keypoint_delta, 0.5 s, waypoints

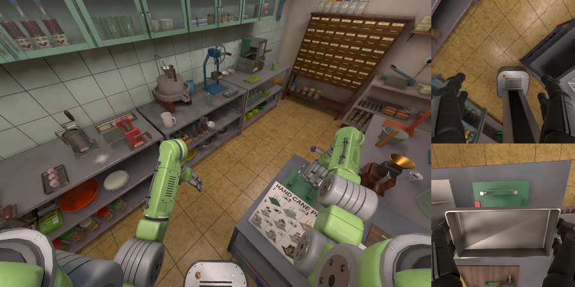R 529 649 408, 0 100 0, 73 0 68, 126, tips 18 -89 136, 18 90 136, -18 90 136, -18 -90 136. L -145 626 322, 0 100 0, 100 0 -1, 126, tips 18 74 147, 18 -74 147, -18 -74 147, -18 74 147. Base. Camera 840, 0 72 69, 100 0 0

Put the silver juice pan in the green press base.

R492515502499500501497500503t500514507i500481509m500480509r500521509 L500500500 B500500500
